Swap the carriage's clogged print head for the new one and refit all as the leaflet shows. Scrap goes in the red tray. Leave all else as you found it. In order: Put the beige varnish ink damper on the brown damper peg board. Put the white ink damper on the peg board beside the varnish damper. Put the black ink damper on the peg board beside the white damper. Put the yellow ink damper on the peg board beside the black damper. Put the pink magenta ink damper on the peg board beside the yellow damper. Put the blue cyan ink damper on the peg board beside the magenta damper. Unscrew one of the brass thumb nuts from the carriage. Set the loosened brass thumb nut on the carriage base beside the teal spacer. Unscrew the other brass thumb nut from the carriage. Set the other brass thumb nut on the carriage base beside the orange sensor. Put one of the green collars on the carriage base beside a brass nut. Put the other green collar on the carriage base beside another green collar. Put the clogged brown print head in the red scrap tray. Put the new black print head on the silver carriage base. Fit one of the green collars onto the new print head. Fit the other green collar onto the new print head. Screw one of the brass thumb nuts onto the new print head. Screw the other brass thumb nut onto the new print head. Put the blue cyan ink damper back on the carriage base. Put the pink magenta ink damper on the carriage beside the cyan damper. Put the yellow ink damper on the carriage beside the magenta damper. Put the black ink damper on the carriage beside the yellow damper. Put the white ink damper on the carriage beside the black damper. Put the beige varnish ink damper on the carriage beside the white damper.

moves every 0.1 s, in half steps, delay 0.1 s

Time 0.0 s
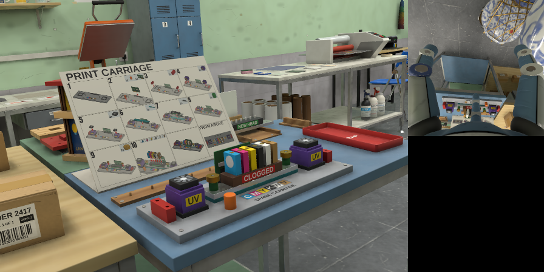C513 R595527349500600500402500479143t500418647i571541647m429541647e558426288

hold
B501498501
B505494504
B511488507
B516481511
B521475514
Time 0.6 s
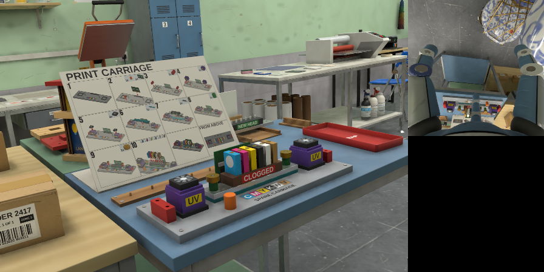C513 R596527353500600500403500477143t500418647i571541647m429541647e559426291

B526470517
B531464520
B534460523
B538456526
B541453528
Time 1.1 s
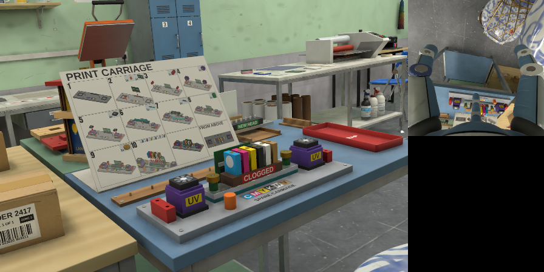C513 R606527378500600500405500469143t500418647i571541647m429541647e574426314

B544450529
B546448530
B547447531
B548446532
B547446532
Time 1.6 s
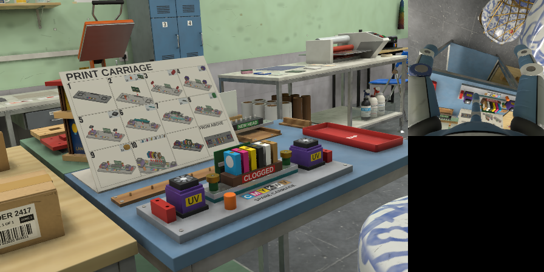C513 R614527410500600500408500460143t500418647i571541647m429541647e588426340

B546446531
B545448530
B543451529
B541453528
B538457525
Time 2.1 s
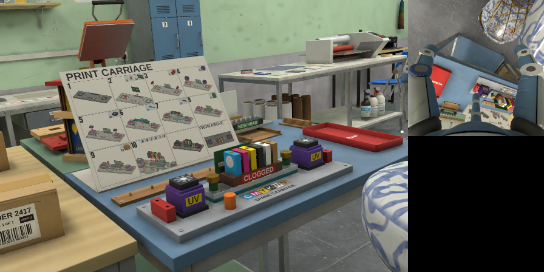C513 R619527449500600500414500449143t500418647i571541647m429541647e603426379

B534460523
B529465520
B525471517
B521477513
B515482510
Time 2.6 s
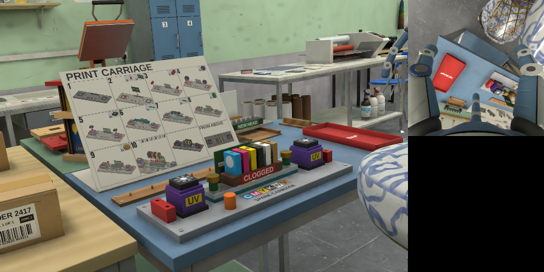C513 R620527470500600500418500443143t500418647i571541647m429541647e608426398

B510488507
B504494503
hold
hold
hold
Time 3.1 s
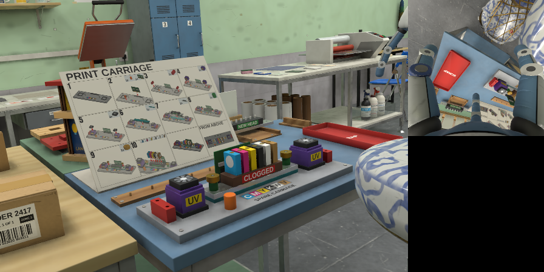C513 R620527475500600500419500442143t500418647i571541647m429541647e610426405

hold
R481496495t500504500i496498500m504498500
R459494489t500510500i492495500m508495500
R431494480t500512500i490494500m510494500
R409496474t500510500i491495500m509495500
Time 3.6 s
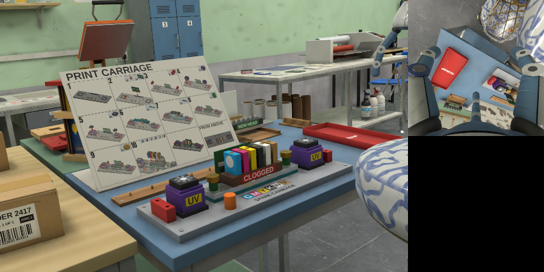C513 R612527473500600500418500442129t500428647i563536647m437536647e610425402

R395496471t500507500i491495500m509495500
R394498470t500505500i491495500m509495500
R394498470t500505500i491495500m509495500
R392500470t500506500i491495500m509495500
R392500470t500507500i491495500m509495500
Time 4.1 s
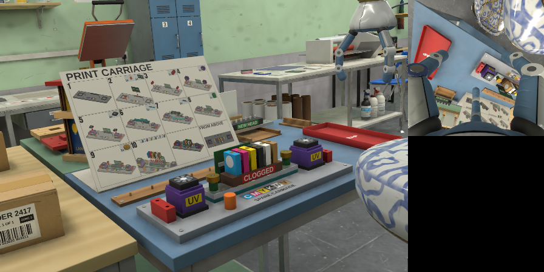C513 R584526465501600500418501442101t500438647i549528647m451528647e609426398

R392500470t500508500i490494500m510494500
R392500470t500508500i490494500m510494500
R392502470t500508500i490494500m510494500
R394508470t500508500i490494500m510494500
R392514470t500509500i495497500m505497500
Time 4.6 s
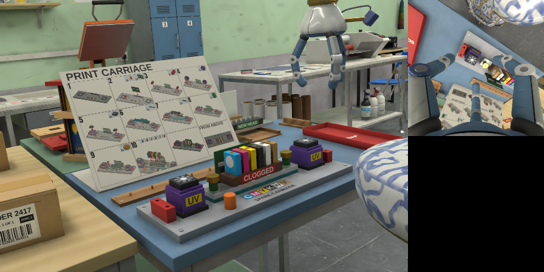C513 R556527457501600500418501442070t500451647i534520647m466520647e604426405

R394522470t500512499i495497499m505497499
R399534473t500512499
R417552477t500509498i486492496m514492496
R438562483t500501500i499500500m501500500
R465554491t500503500i497498500m503498500
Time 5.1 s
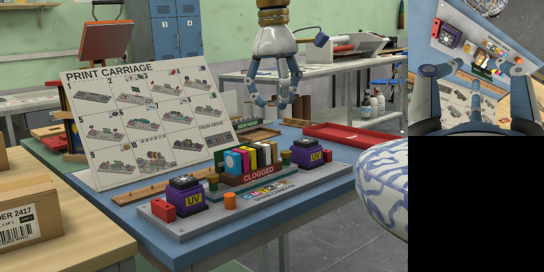C513 R533537451501600500418501442044t500465646i524514645m476514645e590429418

R484538496t500501501i506503502m495503502
R496522499i504502501m496502501
R500512500
hold
hold
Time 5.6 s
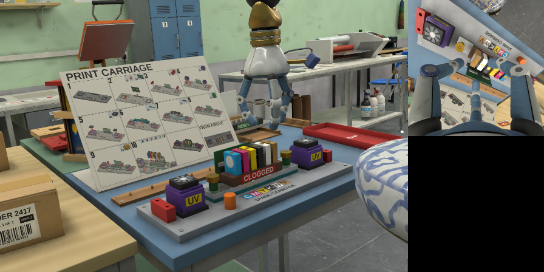C513 R531543450500600500419500442052t500466647i529517647m471517647e587430421

hold
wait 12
R502516505
R505532508
R505544508
R503546503
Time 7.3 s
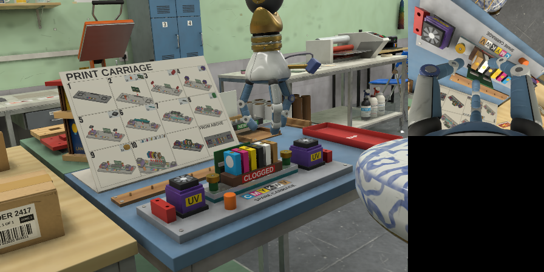C513 R532548451500600500419500442052t500466647i529517647m471517647e585432425

R502542501
R500534500
R500522500
R500510500
R500502500
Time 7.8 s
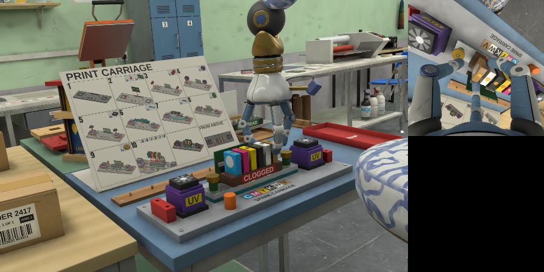C513 R532557452500600500419500442052t500466647i529517647m471517647e580434428

R500500500
Rt500503500i497499500m503499500
Rt500505500i495498500m505497500
Rt500505500i496497500
Rt500505500i496497500m504497500
Rt500505500i496497500m505497500
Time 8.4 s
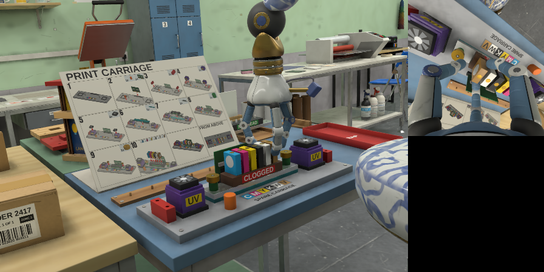C513 R532557452500600500419500442043t500471647i526515647m475514647e580434428

Rt500505500i499500500m501500500
Rt500505500
Rt500505500
Rt500505500
Rt500505500
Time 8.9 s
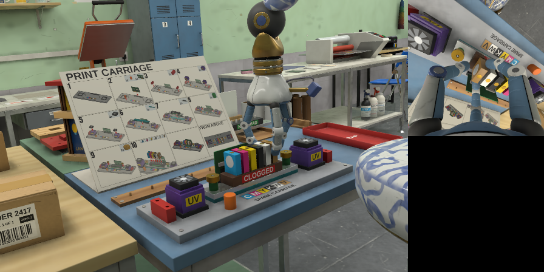C513 R532557452500600500419500442037t500480647i525515647m475514647e580434428

Rt500505500
Rt500505500
Rt500505500
Rt500505500
Rt500505500
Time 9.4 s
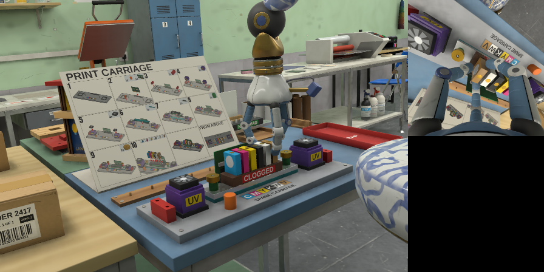C513 R532557452500600500419500442032t500487647i525515647m475514647e580434428

Rt500505500
Rt500505500
Rt500501499i497499499m503499499
Rt500508495i486492495m514492495
Rt500516490i476486488m524486488
Rt500520486i470483482m530483482
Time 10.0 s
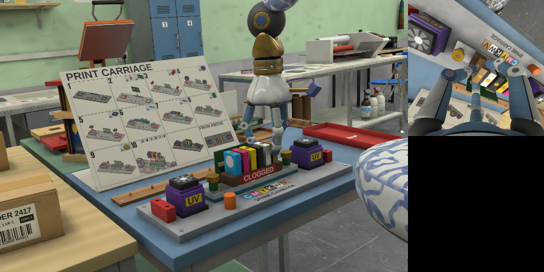C513 R532557452500600500419500442024t500494646i524513647m477513647e580434428

hold
Rt500519487i471485483m529485483
Rt500517488
hold
hold
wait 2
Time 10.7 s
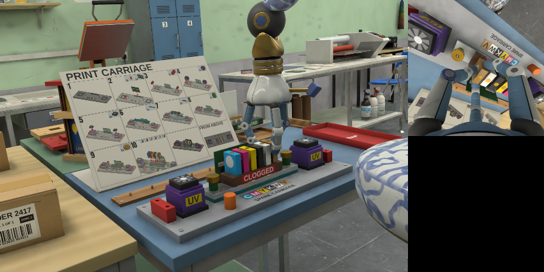C513 R532557452500600500419500442022t500495644i523513646m477512646e580434428

R502490501
R502482501
R500476500
R500472500
R499454502t500517490m529486483
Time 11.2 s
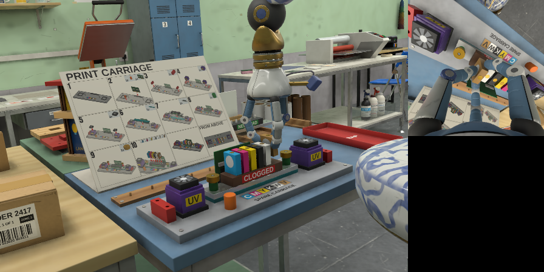C513 R532553452500600500419500442022t500495644i523513646m477512646e582433427

R495436509
R474440535
R448458559
R418482552
R399496524
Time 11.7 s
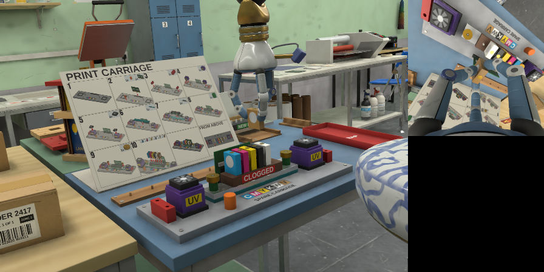C513 R522540461500600500419500442022t500495645i523512646m478512646e581434429

R390500497
R387500483
R390502473
R391502467
R391502465i470486482m530486482
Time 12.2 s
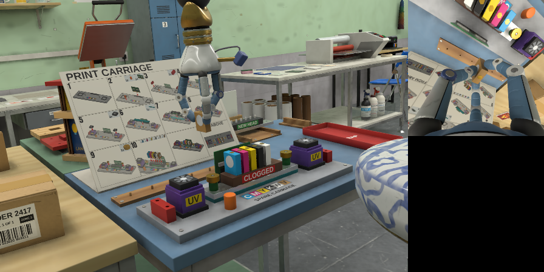C513 R495540458501600500419501442022t500495645i523512646m478512646e566443434

R391502465
R392504463
R396512465
R409540470
R425568478
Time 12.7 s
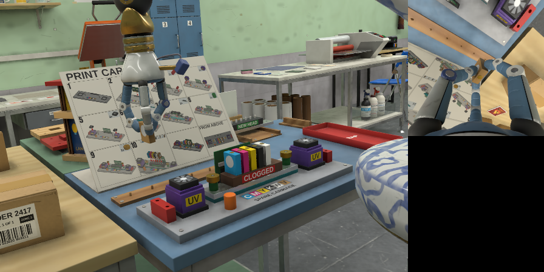C513 R467542449501600500419501442022t500495645i523513646m478512646e546460432

R452588486
R475592493
R490572498t500516490
R498546499
R502524501
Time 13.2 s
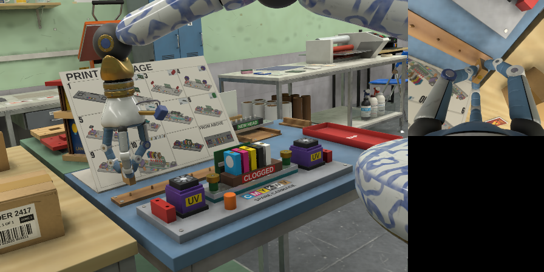C513 R457563446500600500419500442022t500495645i523513646m478512646e534479431

R502512501
hold
hold
hold
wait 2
R499502502499500502500
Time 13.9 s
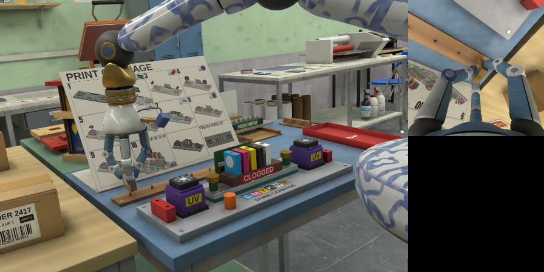C513 R458565446500600500419500442022t500495645i523513646m478512646e534479431

R499504504496500505500
R500508504495502507500
R500510504
R502512501499500502500
R500512500t500515491i469486482
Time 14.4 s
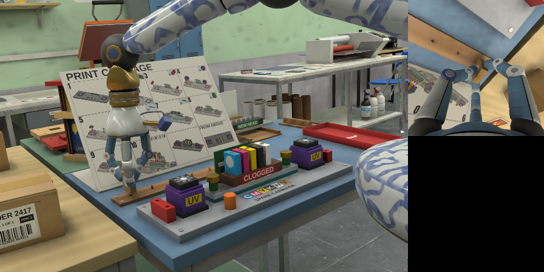C513 R457567447496600498418496442022t500495645i523513646m478512646e535478433

R500510500
R500510500
R500508500
R500500500
hold
R500500500
hold
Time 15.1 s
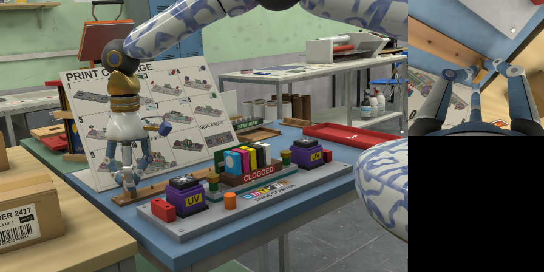C513 R457569447496600498418496442023t500495645i524513646m477512646e534479433

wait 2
Rt500513492i472487484m528487484
Rt500506497i486494495m514494495
Rt500499500i500500501m500500501
Ri501500500m499500500
Rt500499499i501501499m499501499
Rt500498499i501501499m499501499
Rt500496500i502502500m498502500
R500496500t500483501i508505500m492506500
R500478500t500476502i511507500m489507500
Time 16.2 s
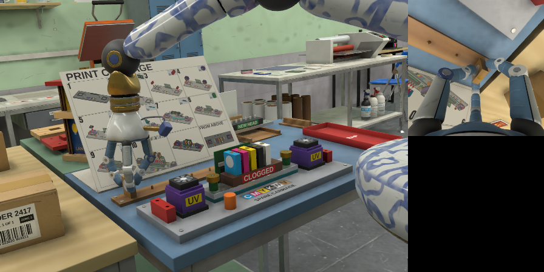C513 R457569447496600498418496442036t500487645i528516646m472515646e535479433

R502454501t500480501i508505500m492505500
R508426501t500489501i503502500m497502500
R519406501i499500500m501499500
R544406502i497499500m503499500
R570424503501500498500i496498500m504498500
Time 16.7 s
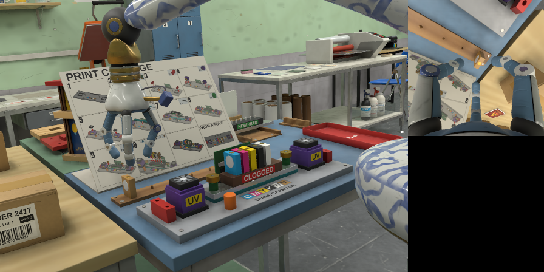C513 R462550447496600498418495442059t500466647i534520646m466519646e541466432

R593452503i496498500m504498500
R606480502501500496500i496498500
R613494502
R614500503500498496500
R616500503500498496500
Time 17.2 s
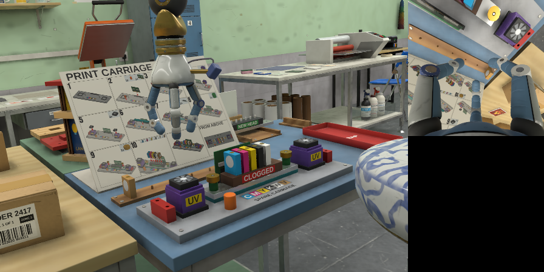C513 R486543448497600500418497442053t500466647i529517646m470517646e557448432

R614500505
R614500503500500496500
R614504503
R612512504501500496500
R602524502
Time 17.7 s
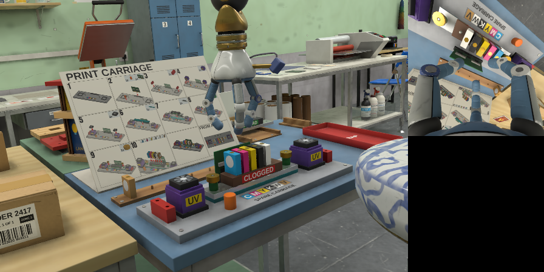C513 R519544449498600500418499442052t500466647i529517646m470517646e580433425

R566540501
R527552502
R504550501
R500538500
R500522500
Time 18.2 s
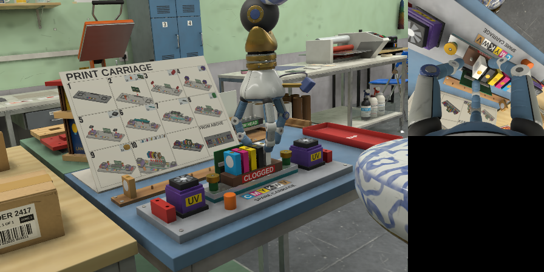C513 R528556449500600500419500442052t500466647i529517646m470517646e579434428

R500512500
hold
hold
Rt500503500i498499500m502499500
Rt500505500i496498500m504498500
Rt500505500i496498500m504498500
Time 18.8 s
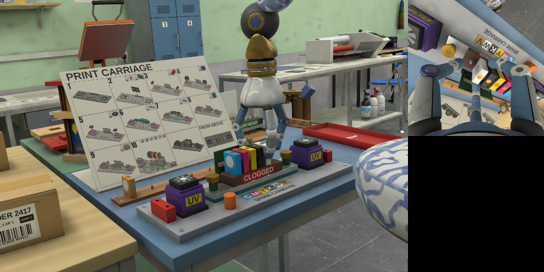C513 R528557449500600500419500442050t500468647i528517646m471517646e579435428

Rt500505500i496498500m504498500
Rt500505500i497498500m504498500
Rt500505500i501500500m504498500
Rt500505500i501500500m499500500
Rt500505500m499500500
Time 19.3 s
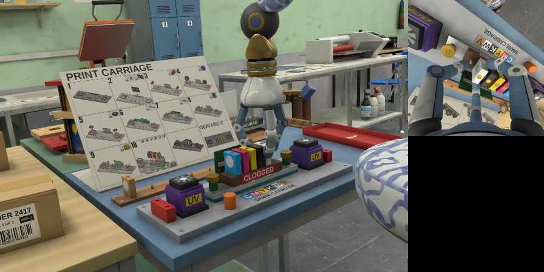C513 R528557449500600500419500442039t500476647i526515647m476514647e579435428

Rt500505500
Rt500505500
Rt500505500
Rt500505500
Rt500505500
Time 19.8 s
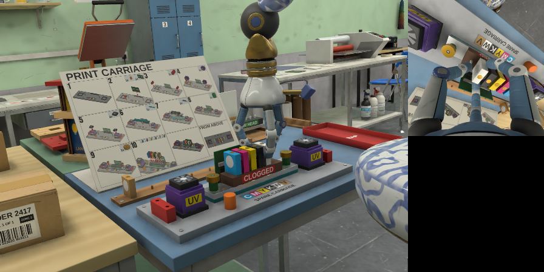C513 R528557449500600500419500442035t500484647i526515647m475514647e579435428

Rt500505500
Rt500505500
Rt500505500
Rt500505500
Rt500503499i496498499m504498499
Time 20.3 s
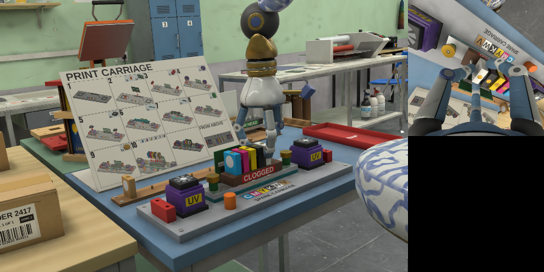C513 R528557449500600500419500442029t500492647i526515647m475514647e579435428

Rt500509495i486492495m514492495
Rt500516489i476486489m524486488
Rt500521485i471483483m529484483
Rt500520486
Rt500519487i472485484
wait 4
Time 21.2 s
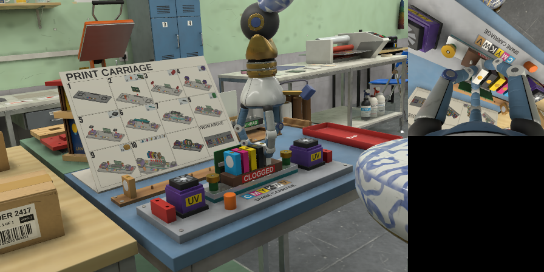C513 R528558449500600500418500442022t500496645i523512646m477512646e578435429

hold
hold
R500492500
R500482500t500518489
R502476501
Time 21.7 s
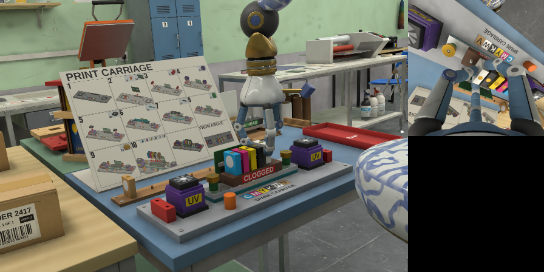C513 R528556449500600500419500442021t500496645i523512646m478512646e579434428

R500474500
R500456500
R495440507
R478438530
R453450555
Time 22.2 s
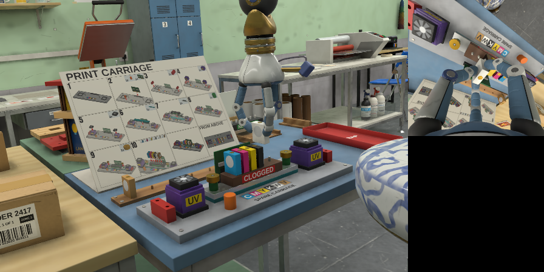C513 R526543451499600501419500442021t500496645i523512646m478512646e584431424

R427474556
R408492540
R396500516500500500500
R390502501
R390502491
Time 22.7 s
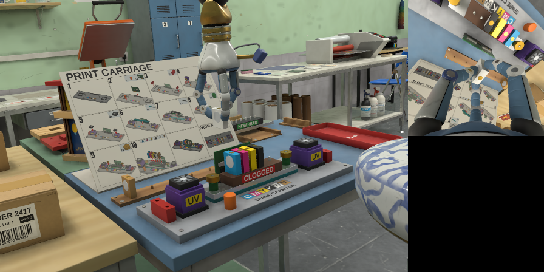C513 R505539460500600499419500442021t500496645i523512646m478512646e573439433

R389504482t500517488i471486483
R390508480
R394516479
R410544483
R430572486
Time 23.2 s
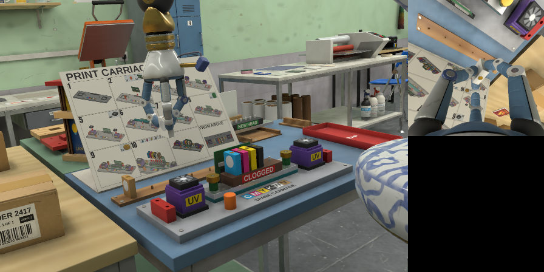C513 R474544456501600500419500442021t500496644i523513646m477512646e549458436

R454590491t500516489m529486483
R477592493
R493570497
R498544499
R500524500500498500500
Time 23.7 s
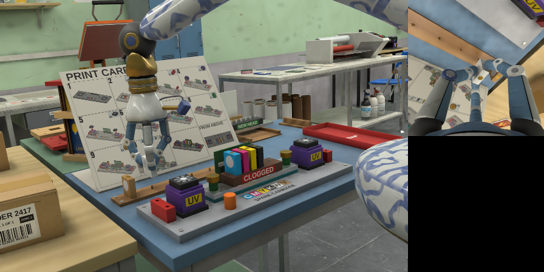C513 R468563454500600500419500442021t500496644i523513646m477512646e541470437

R500512500
hold
hold
Rt500516490i472485483
hold
hold
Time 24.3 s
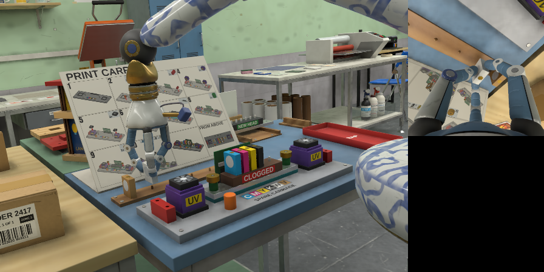C513 R468565454500600500419500441021t500496644i523513646m477512646e540471437

R502502501499500502500
R502506501496500505500
R502510501495500509500
R502512501
R502510501
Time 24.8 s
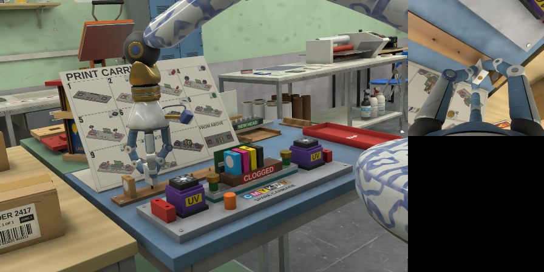C513 R468566455496600497419495441021t500496645i523512646m478512646e542470439

R501510498
R500510500
R500510500
R500510500t500515491i471485483
hold
